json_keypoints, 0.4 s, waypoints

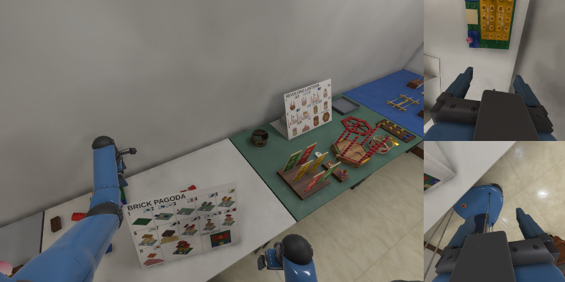R 232 -221 120, 0 0 -100, -3 -100 0, 94. L 597 428 124, 0 0 -100, 93 37 0, 92. Base. Camera 110 0 894, 68 0 -73, 0 -100 0
{"right": {"points": [231.7, -221.0, 240.3, 233.7, -164.1, 120.2, 230.3, -278.1, 120.3]}, "left": {"points": [597.3, 427.9, 243.8, 649.4, 448.2, 123.7, 544.7, 407.1, 124.0]}, "base": [0.0, 0.0, 0.000]}

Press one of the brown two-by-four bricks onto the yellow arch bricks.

{"right": {"points": [231.8, -221.1, 240.2, 233.7, -164.2, 120.2, 230.4, -278.1, 120.3]}, "left": {"points": [597.0, 427.7, 243.5, 649.3, 447.6, 123.3, 544.5, 406.8, 123.6]}, "base": [-2.2, 6.5, 0.010]}
